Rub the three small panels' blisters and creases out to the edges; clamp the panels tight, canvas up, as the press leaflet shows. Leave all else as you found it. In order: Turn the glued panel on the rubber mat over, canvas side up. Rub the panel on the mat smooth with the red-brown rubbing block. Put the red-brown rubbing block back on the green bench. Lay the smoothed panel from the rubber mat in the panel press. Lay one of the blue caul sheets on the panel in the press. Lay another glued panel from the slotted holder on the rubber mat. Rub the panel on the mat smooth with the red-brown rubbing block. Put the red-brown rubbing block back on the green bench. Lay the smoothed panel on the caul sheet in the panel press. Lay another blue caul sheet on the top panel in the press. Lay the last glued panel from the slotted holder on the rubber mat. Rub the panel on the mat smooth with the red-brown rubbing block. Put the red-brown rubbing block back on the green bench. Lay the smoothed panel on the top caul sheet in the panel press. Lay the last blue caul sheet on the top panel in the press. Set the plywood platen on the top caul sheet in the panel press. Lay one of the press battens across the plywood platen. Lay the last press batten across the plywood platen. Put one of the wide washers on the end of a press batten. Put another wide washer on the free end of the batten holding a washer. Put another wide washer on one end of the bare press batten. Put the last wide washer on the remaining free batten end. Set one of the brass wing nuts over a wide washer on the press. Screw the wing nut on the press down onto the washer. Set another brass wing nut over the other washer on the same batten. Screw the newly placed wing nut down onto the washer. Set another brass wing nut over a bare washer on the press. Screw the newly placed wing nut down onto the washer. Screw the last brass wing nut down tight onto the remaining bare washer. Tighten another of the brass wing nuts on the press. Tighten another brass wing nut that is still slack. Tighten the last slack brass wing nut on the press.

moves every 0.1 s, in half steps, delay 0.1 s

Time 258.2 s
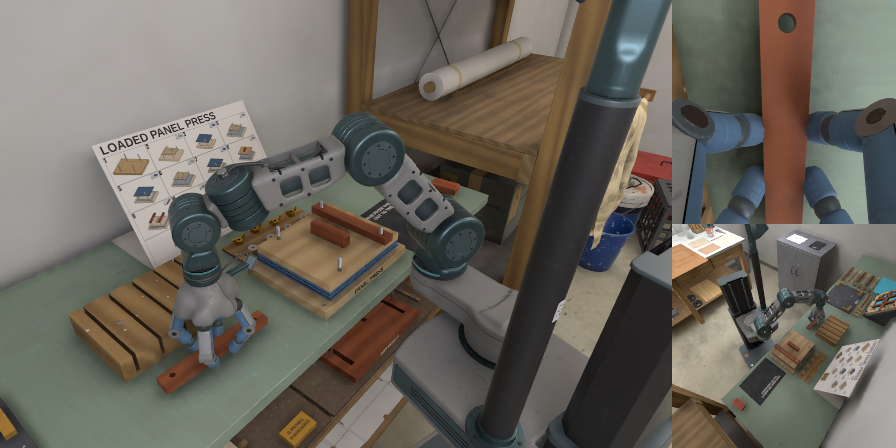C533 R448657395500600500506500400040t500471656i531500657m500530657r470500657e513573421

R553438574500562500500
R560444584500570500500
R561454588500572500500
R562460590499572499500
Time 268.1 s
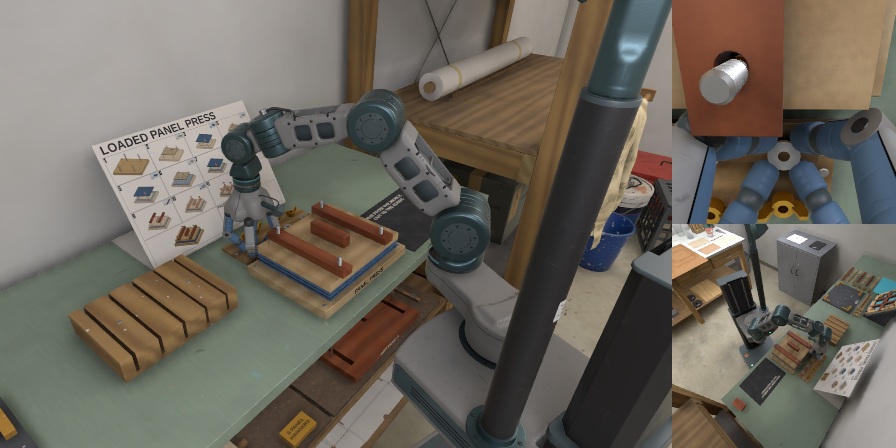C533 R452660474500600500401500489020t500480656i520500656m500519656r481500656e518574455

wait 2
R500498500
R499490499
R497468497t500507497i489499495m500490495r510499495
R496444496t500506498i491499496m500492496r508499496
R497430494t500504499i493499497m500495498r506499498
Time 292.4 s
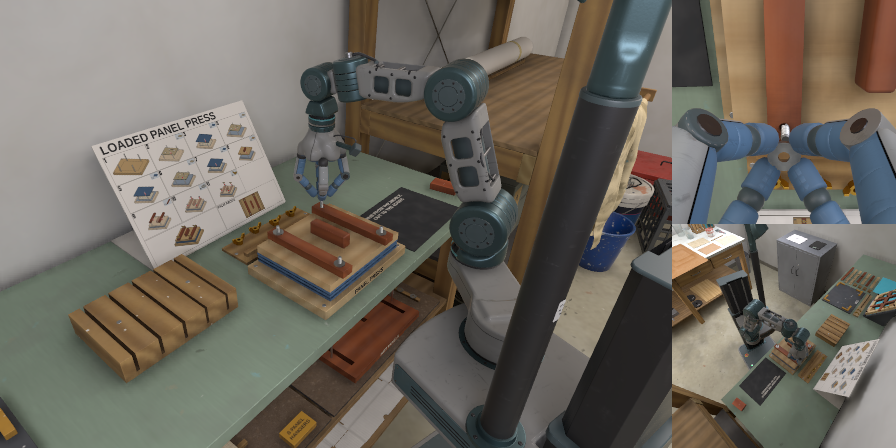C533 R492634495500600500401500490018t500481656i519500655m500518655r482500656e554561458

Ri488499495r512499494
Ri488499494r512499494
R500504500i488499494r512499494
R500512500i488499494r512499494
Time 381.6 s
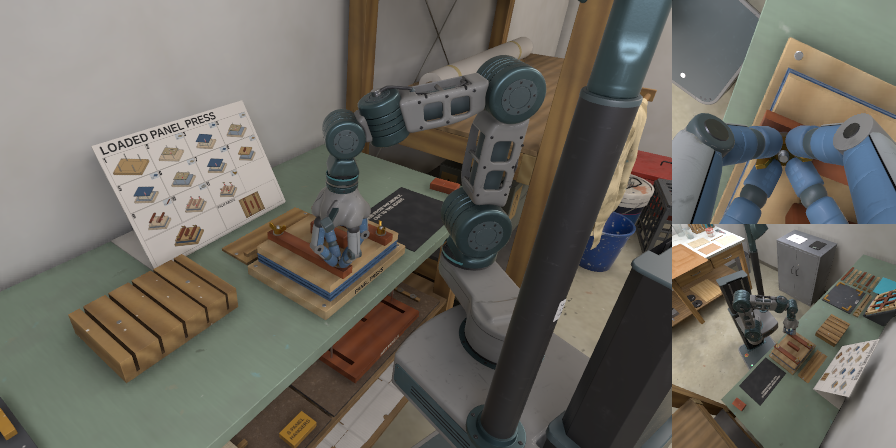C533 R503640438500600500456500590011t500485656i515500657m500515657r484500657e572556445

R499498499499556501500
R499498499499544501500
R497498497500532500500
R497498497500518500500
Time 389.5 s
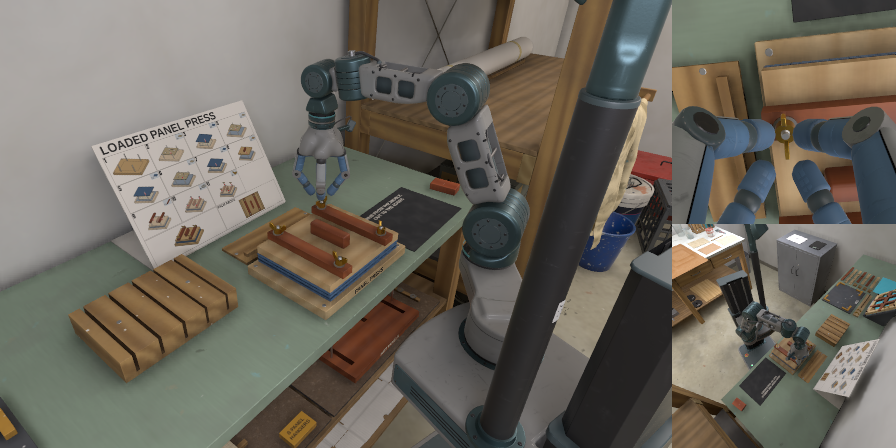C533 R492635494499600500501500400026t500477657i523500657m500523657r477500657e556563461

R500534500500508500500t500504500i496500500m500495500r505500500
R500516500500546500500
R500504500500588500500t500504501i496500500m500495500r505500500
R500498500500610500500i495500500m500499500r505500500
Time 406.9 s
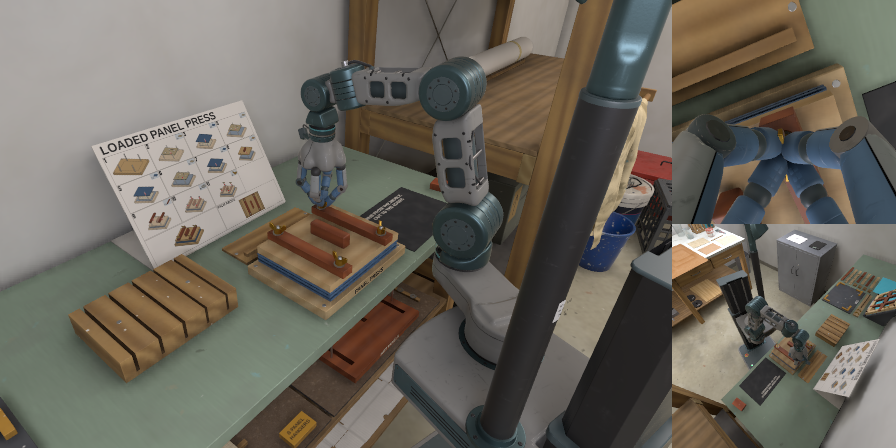C533 R492639494500600500597500476010t500486656i510500654m500515656r490500654e551559455

R497500500499476501500t500496500i504500500m500504500r496500500
R499490499500490500500t500495500i506500501m500505500r494500501
R500468500500492500500i505500501
R499458499500476500500t500498500i503500500r497500500
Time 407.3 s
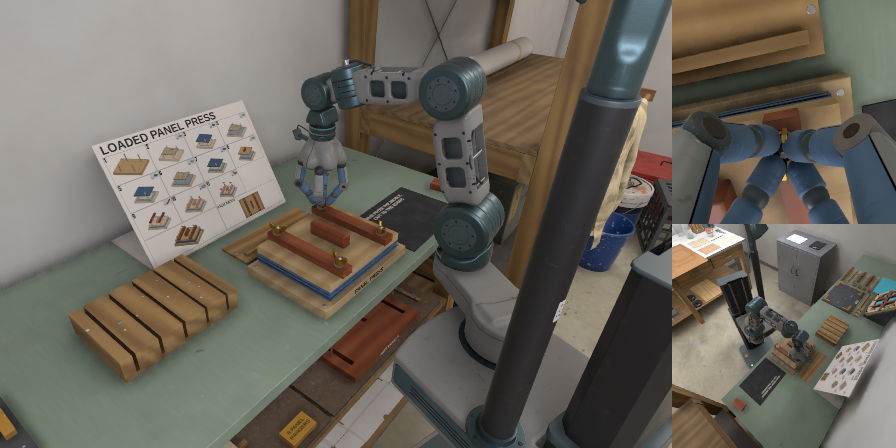C533 R492637494499600500600501491018t500481656i515500655m500519657r486500654e552559455

R500470500500442500500t500499500i503500500m500502500r497500500
R501488501500414500500t500498501i504500502m500502501r496500502
R500498500500400500500i505500502r495500502
R500500500500396500500t500498501i505500502m500502500r495500502
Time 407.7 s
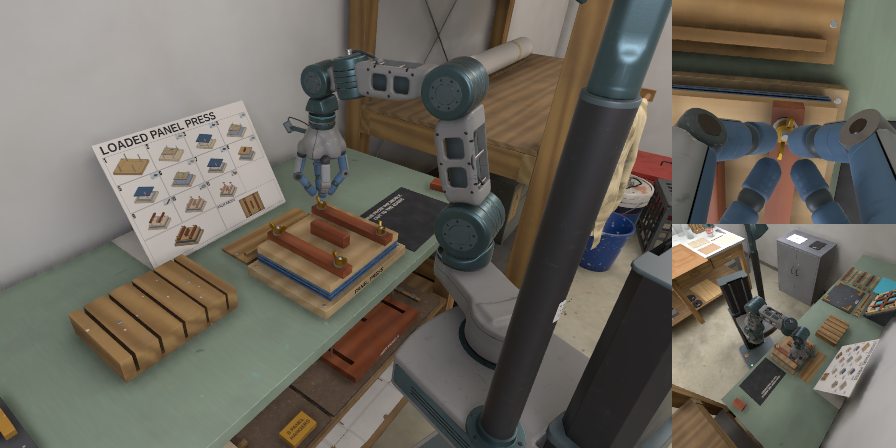C533 R492632494499600500593501536023t500479657i518500655m500521657r482500655e553559455

R500500500500394500500m500501500
R500500500500392500500t500499500i502500501m500501500r497500501
R500500500500392500500t500499500r498500501
R500500500500410500500i501500501
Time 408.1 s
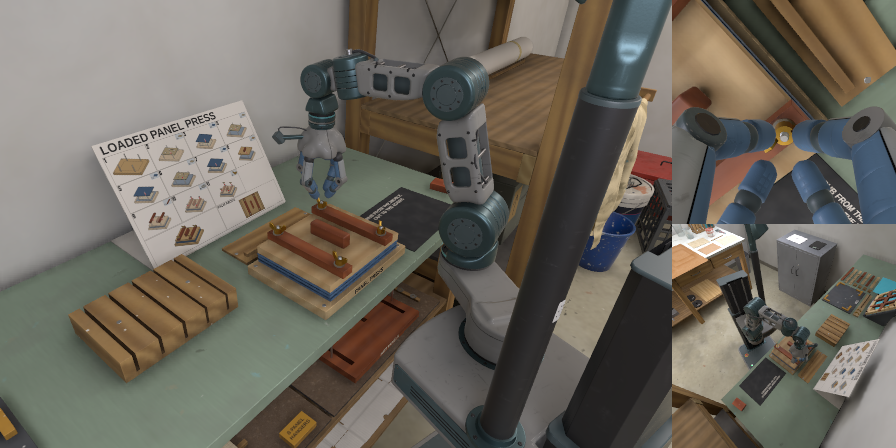C533 R492632494499600500541500591025t500478657i522500657m500522657r478500657e553560456

R501500501500450500500
hold
R500500500
hold
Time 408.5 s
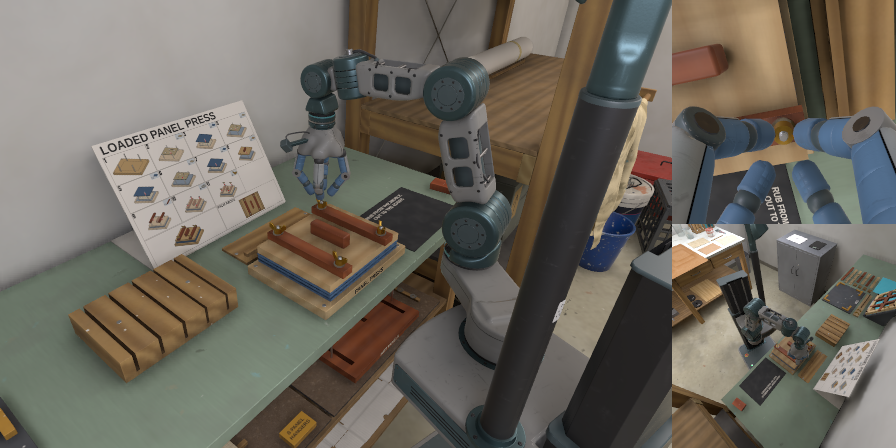C533 R492632494500600500510500600026t500477657i523500658m500522657r477500657e553560457

R500502500500500500500
R500516500
R500534500
R500538500e501506510
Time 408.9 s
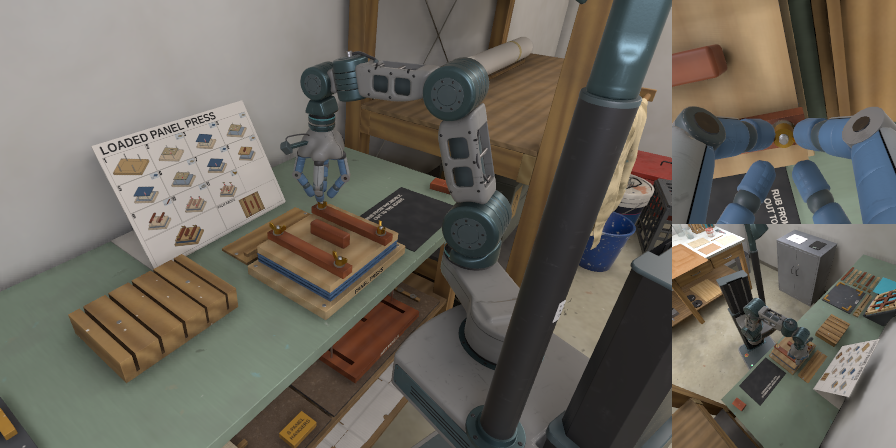C533 R492635494500600500510500600026t500477657i523500658m500522657r477500657e553560457

R500530500500502500500t500503500i496500499m500497500r503500500
R503516500500518500500t500504500i494500499m500496500r504500500
R500506500500536500500t500504500i495500500m500496500
R499500499500538500500t500504500i496500500m500496500r504500500
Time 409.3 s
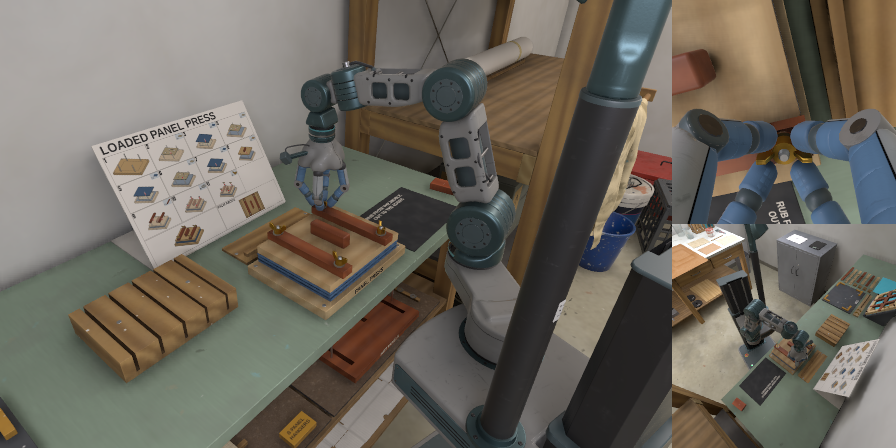C533 R492640494500600500519500598021t500480657i519500657m500520657r480500657e553561458

R500498500500528500500t500504500i496500500m500496500r504500500
R500500500500514500500t500504500i500500501m500495500r499500500
Rt500502499i496500498m500497498r504500498
Rt500510494i482500490m500484491r519500490
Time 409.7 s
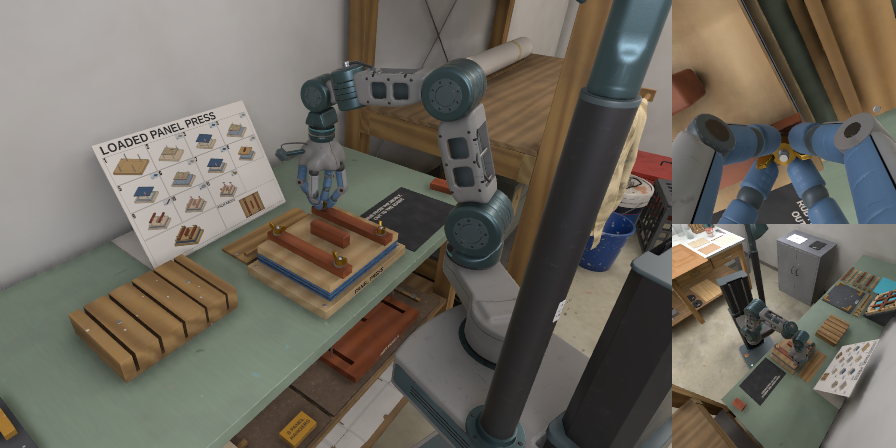C533 R492639495500600500535500594015t500484658i518500658m500517658r480500658e553560458

Rt500518488i470500480m500471481r531500481
Rt500522486i465500475m500466476r536500475
R500498500500506500500i466500476r535500476
R500500500500516500500t500517490
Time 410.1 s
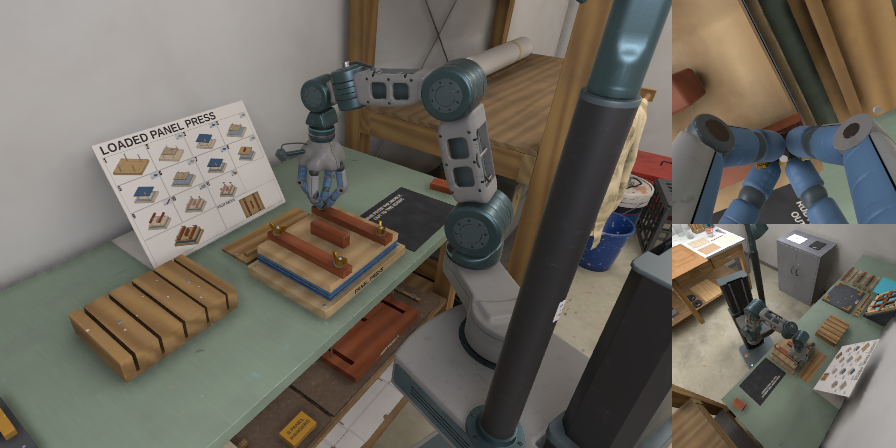C533 R492639495500600500535500594001t500490653i515500656m500510653r484500657e553560458

R499502499500522500500t500516491m500474482r533500477
Rm500474481
hold
hold
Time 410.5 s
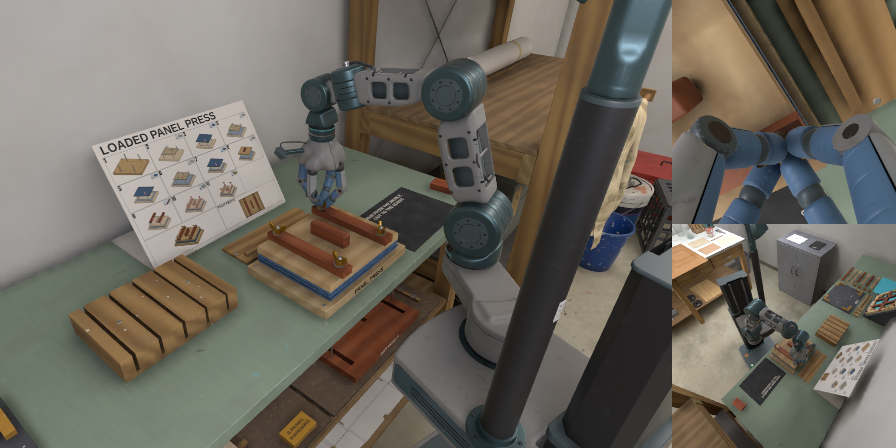C533 R492639495500600500543500590001t500490653i515500657m500510653r484500657e553560458

R500502500500516500500
R500502500500526500500
R500502500500520500500
hold
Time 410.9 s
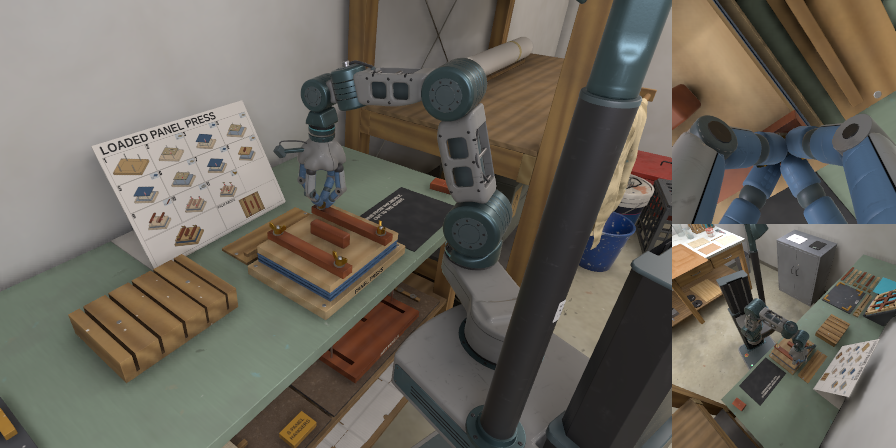C533 R492639495500600500551500586001t500490653i515500657m500510653r484500657e553560457

R499502499500506500500
hold
hold
R499502499500516500500
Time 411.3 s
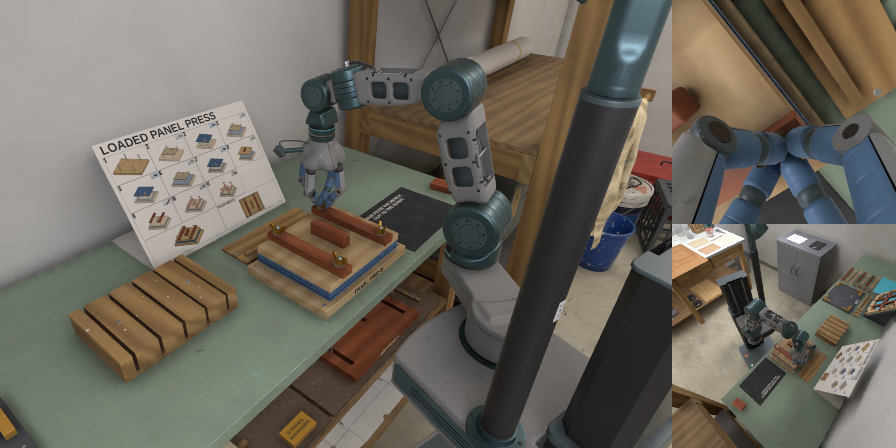C533 R492639495500600500552500586001t500490653i515500657m500510653r484500657e553560457

R500502500500524500500
R500502500500520500500
hold
hold
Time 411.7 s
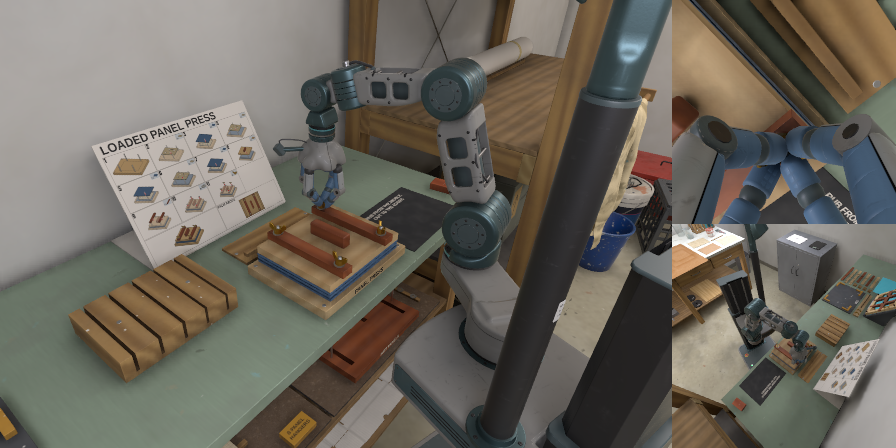C533 R492639495500600500560500580001t500490653i515500657m500510653r484500657e553560457

R499502499500516500500
R499502499500526500500
R499502499500522500500
hold
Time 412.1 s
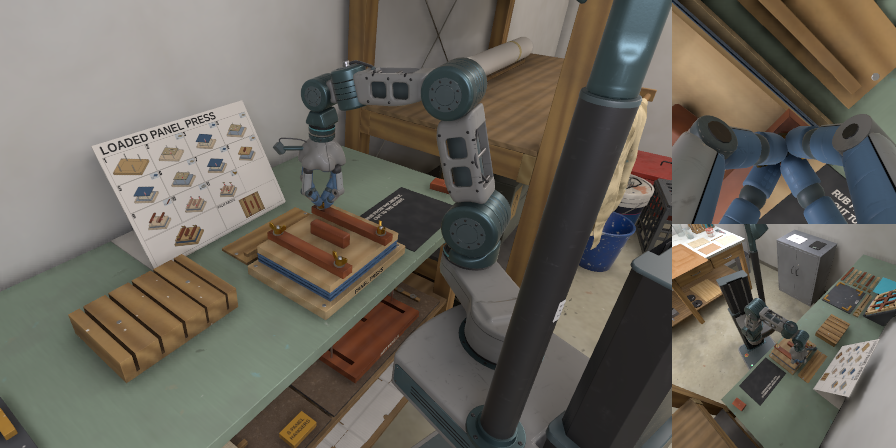C533 R492639495500600500567500574001t500490653i515500657m500510653r484500657e552560457

hold
R499502499500516500500
R499502499500524500500
R499502499500520500500
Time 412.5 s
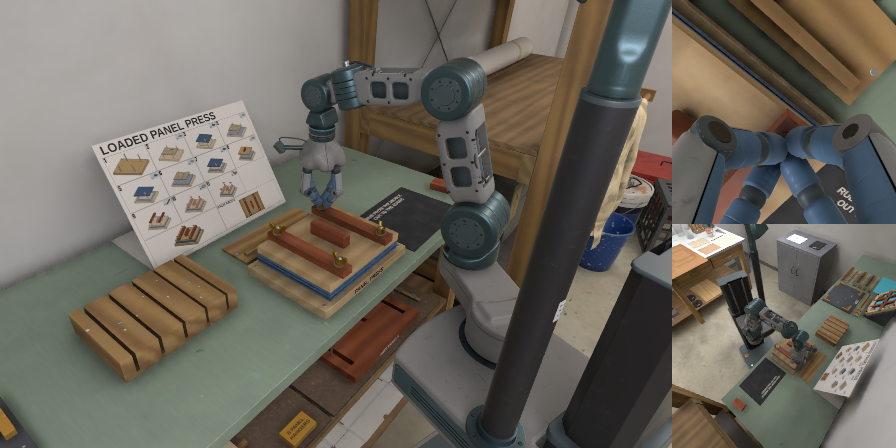C533 R492639495499600500571500570001t500490653i515500657m500510653r484500657e552560457

R499502499500512500500
hold
hold
R499502499500516500500
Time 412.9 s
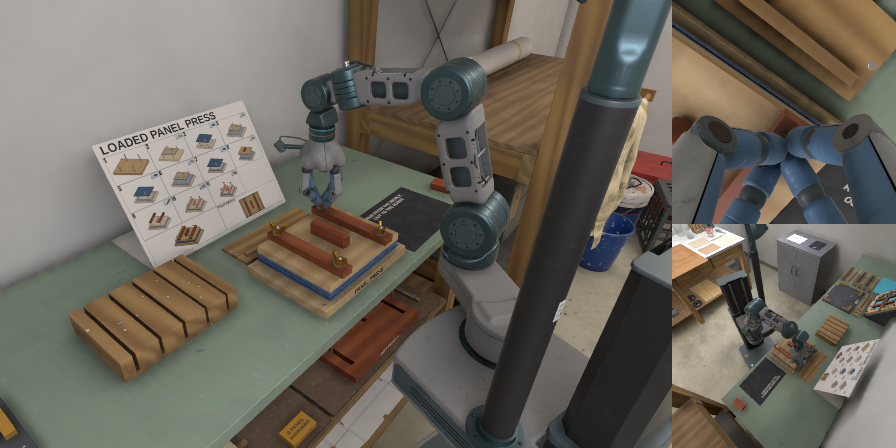C533 R492639495499600500574500567001t500490653i515500657m500510653r484500657e552560457

R499502499500526500500
R499502499500522500500
hold
hold
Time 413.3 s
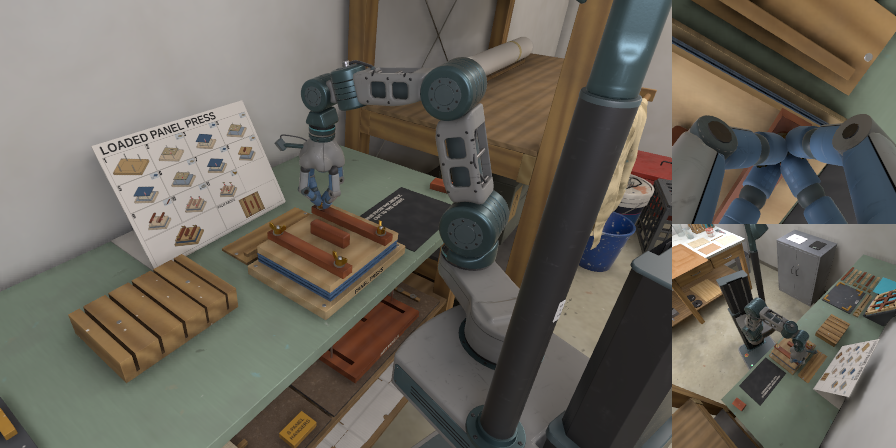C533 R492639495499600500581500559001t500490653i515500657m500510653r484500657e552560456

R499502499500518500500
R499502499500526500500
R499502499500522500500
hold
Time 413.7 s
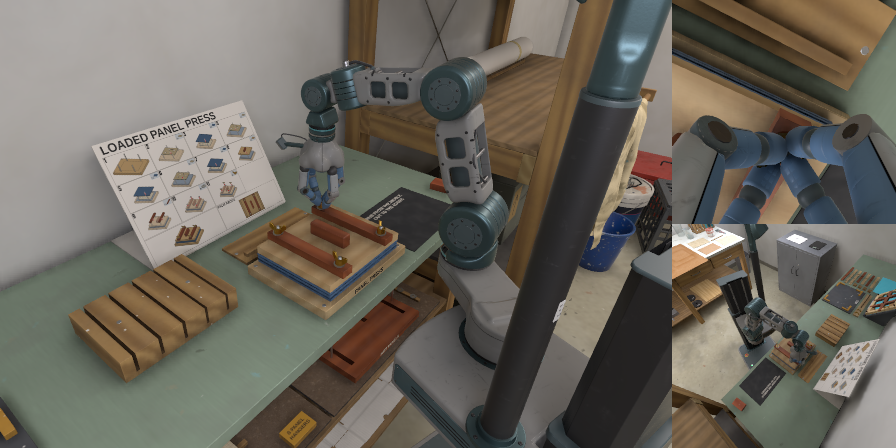C533 R492639495499600500586500551001t500490653i515500657m500510653r483500657e552560456

hold
R499502499500518500500
R499502499500526500500
R499502499500522500500
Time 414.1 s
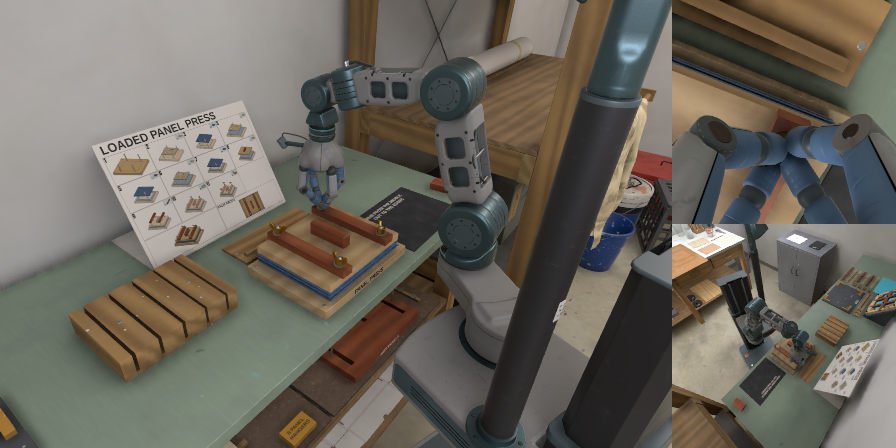C533 R492639495499600500589500546001t500490653i515500657m500510653r484500657e552559456

hold
hold
R499502499500518500500
R499502499500526500500
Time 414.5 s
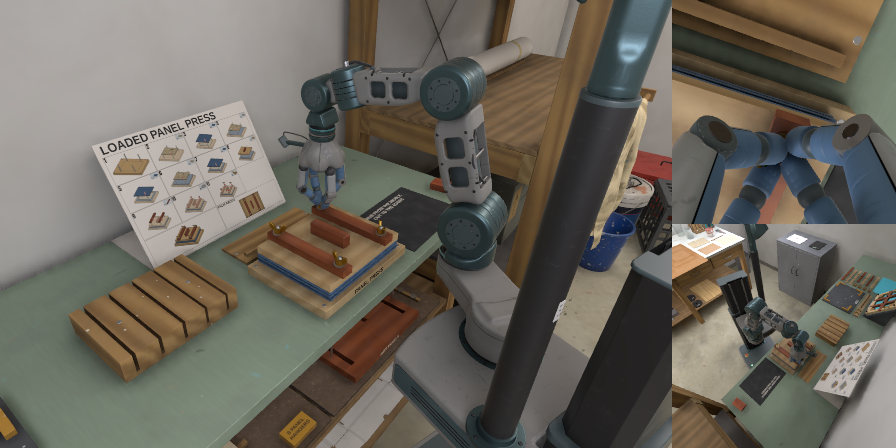C533 R492639495499600500592500539001t500490653i515500657m500510653r483500657e552559456

R499502499500522500500
hold
hold
R499502499500518500500
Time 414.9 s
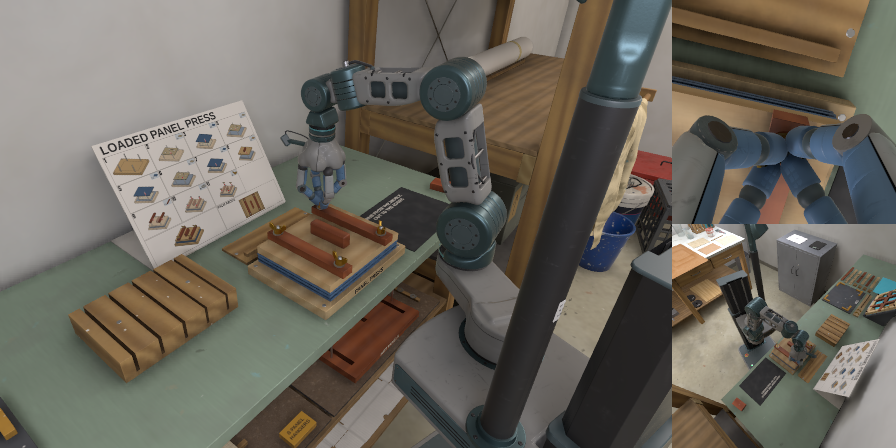C533 R492639495499600500594500533001t500490653i515500657m500510653r483500657e552559456

R499502499500528500500
hold
R499502499499512499500
hold
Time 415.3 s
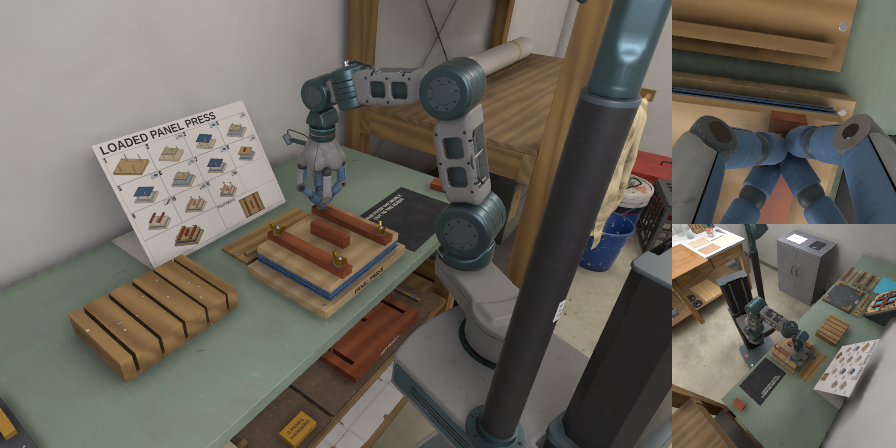C533 R492639495500600500597500524001t500490653i515500657m500510653r483500657e551559456

R499502499500508500500
hold
hold
R499502499500518500500
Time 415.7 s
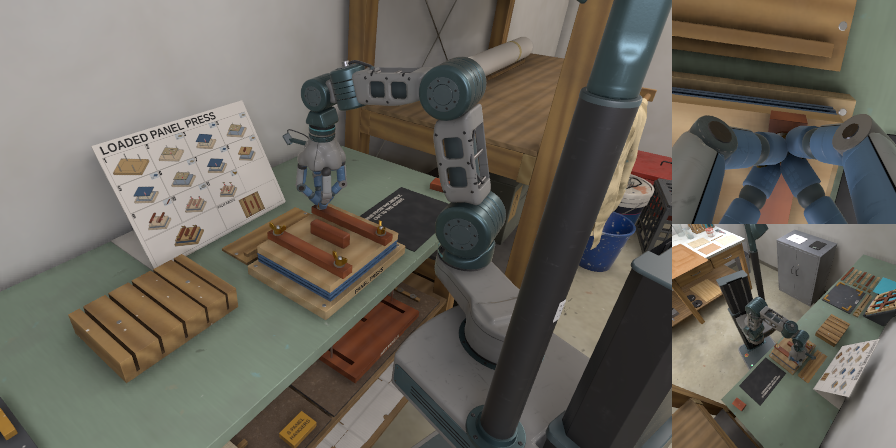C533 R492639495500600500597500524001t500490653i515500657m500510653r483500657e551559456

R499502499500528500500
hold
R499502499500514500500
hold
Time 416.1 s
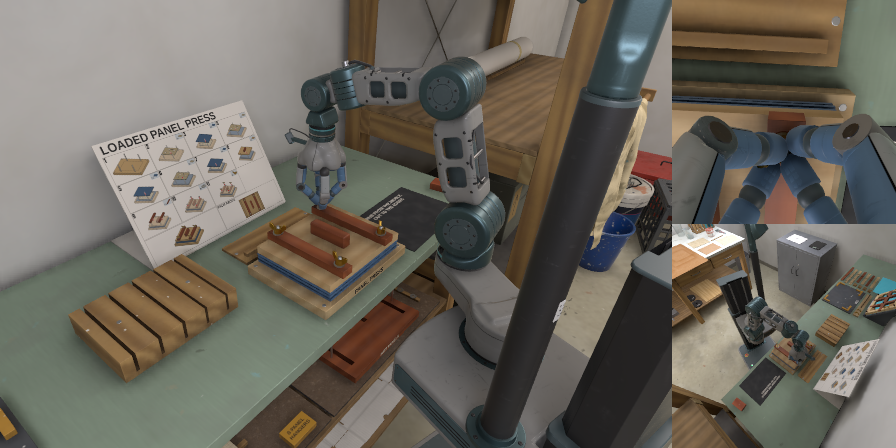C533 R492639495499600500599500516001t500490653i516500657m500510653r483500657e551559455

hold
R499502499500480500500t500515490i467500476
R499500499500456500500t500509494i475500483m500482488r525500483
R499498499500466500500t500497501i493500495m500499499r508500495e505504509
R499492499499488501500t500488504i508500501m500512504r493500501
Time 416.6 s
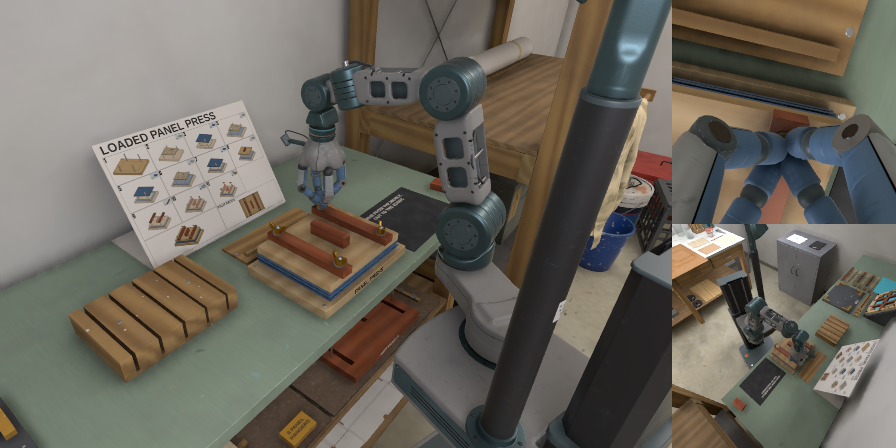C533 R492639495500600500594500535001t500490653i514500656m500510654r486500656e552559455

R499468499499498501500t500485505i511500502m500515504r489500502
R499442499t500486504i512500502m500515504r488500502
R501428499t500482501i519500501m500520502r481500501
R509428495t500495500i506500500m500506500r494500500
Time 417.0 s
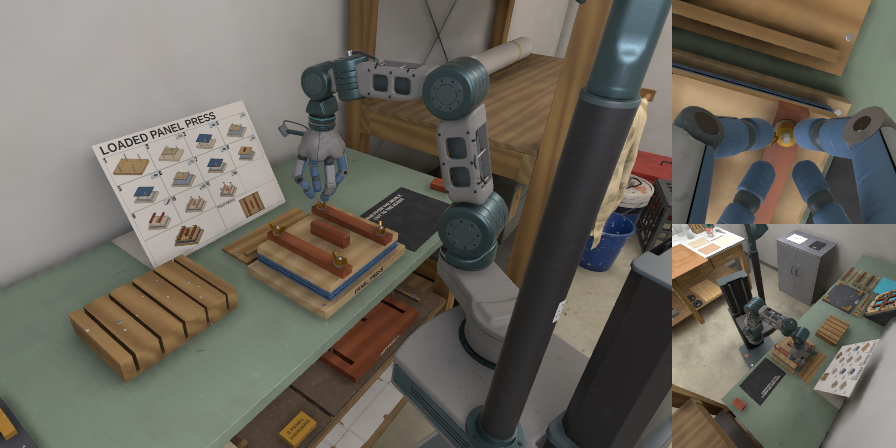C533 R492629494499600500593501538036t500472658i528500658m500527658r473500658e553559455

R521432478t500487500i513500500m500514500r487500500
R532442464t500481500i519500500m500520500r481500500
R534458463r481500500
R528472468
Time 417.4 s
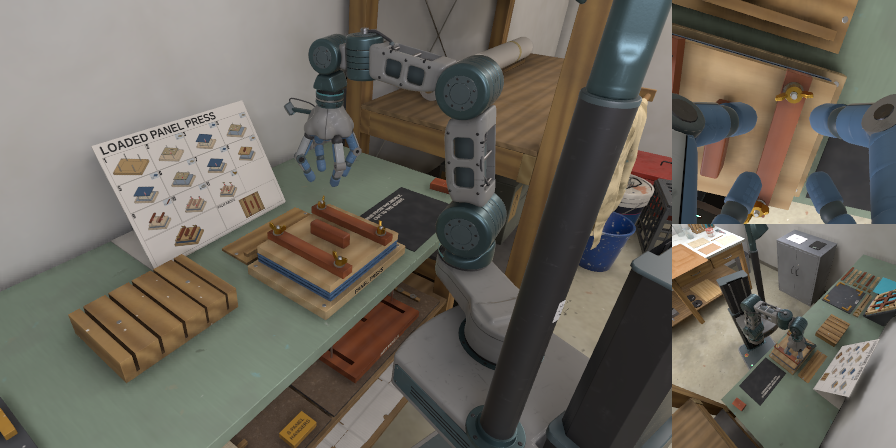C533 R498616488499600500593501538075t500452658i546500658m500546658r454500658e560557450

R523478475
R523480475500500497500e512496472
R532474467e522498463
R541462450499500499500
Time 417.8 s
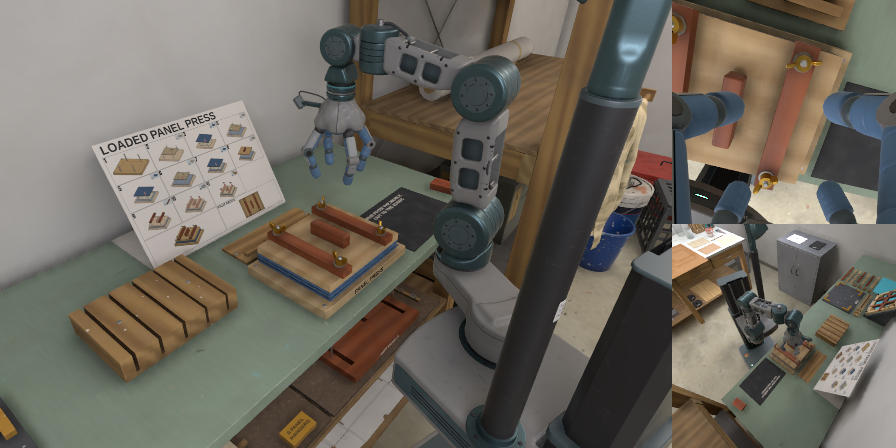C533 R503611482500600500593500538084t500449658i551500658m500551658r449500658e565556444

R551452444
R554450444
R551452444e553506478
R553450442e550508483
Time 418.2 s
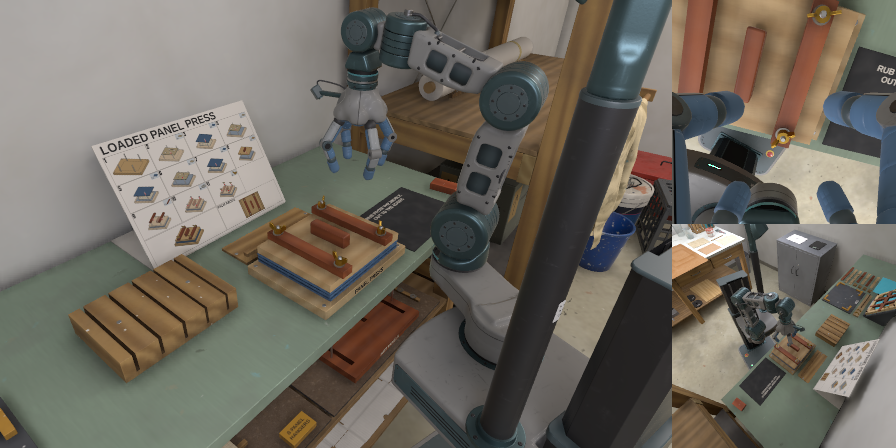C533 R514601470499600500593501538084t500449658i551500658m500551658r448500658e576557438

R541462459
R518484481
R502498496
hold
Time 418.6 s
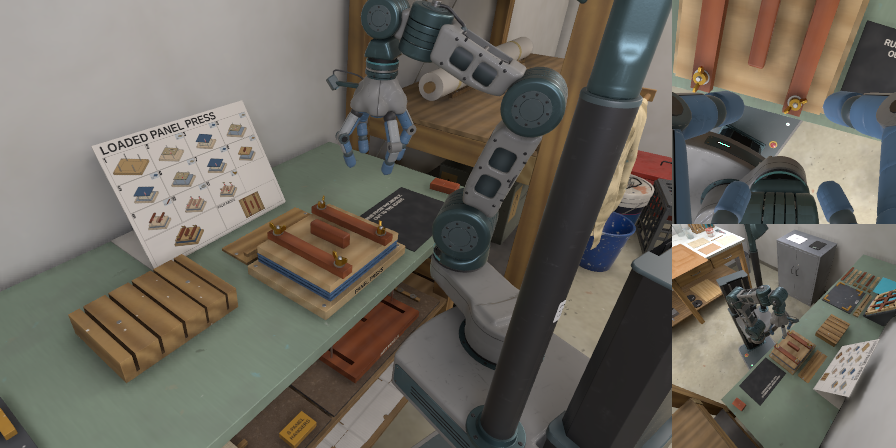C533 R520597465499600500593501538084t500449658i551500658m500551658r448500658e581558436

hold
hold
hold
hold
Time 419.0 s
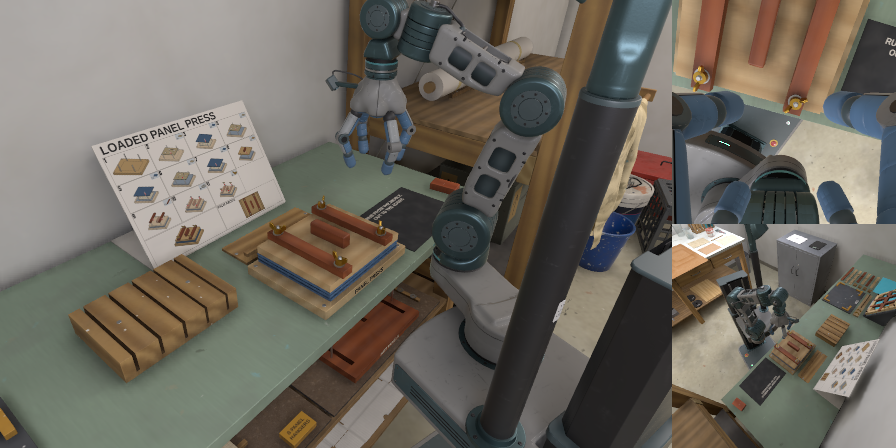C533 R520597465500600500593500538084t500449658i551500658m500551658r448500658e580558436

hold
hold
hold
hold
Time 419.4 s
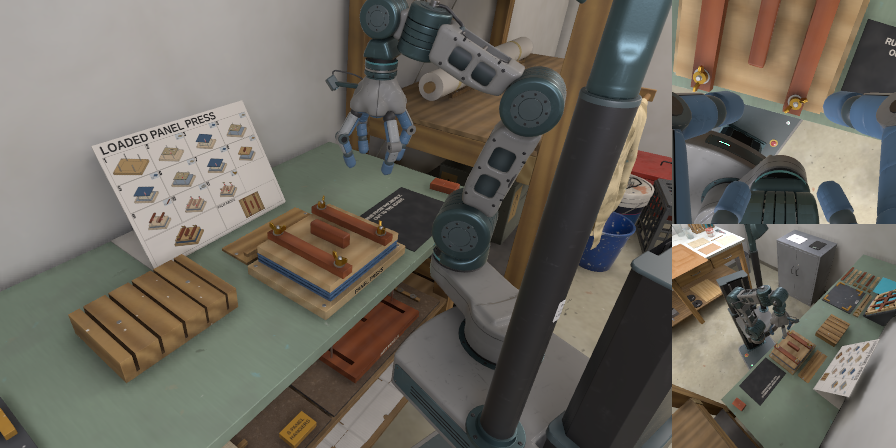C533 R520597465500600500593500538084t500449658i551500658m500551658r448500658e580558436

hold
hold
hold
hold
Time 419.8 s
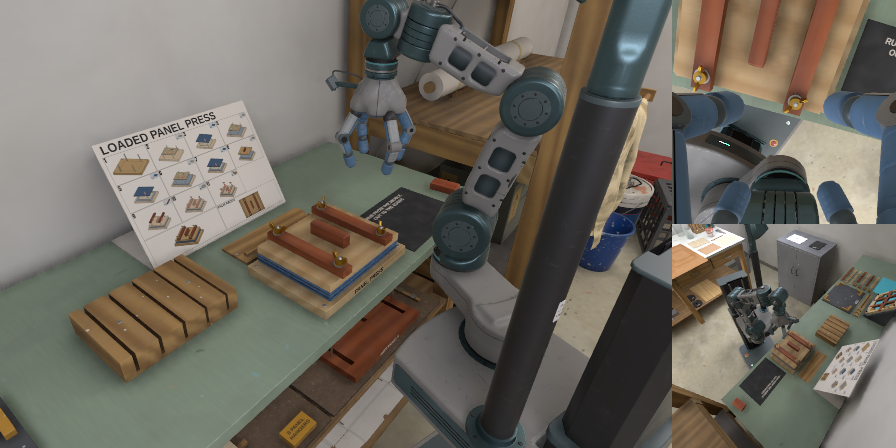C533 R520597465500600500593500538084t500449658i551500658m500551658r448500658e580558436

done
